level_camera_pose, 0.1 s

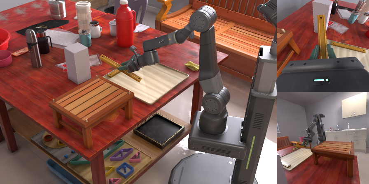R -107 1029 1739, -75 49 45, 42 -19 89, 29. Base. Camera 1201, -1 57 82, 100 1 0
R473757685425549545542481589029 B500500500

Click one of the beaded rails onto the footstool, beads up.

R473756681429552549547483587018
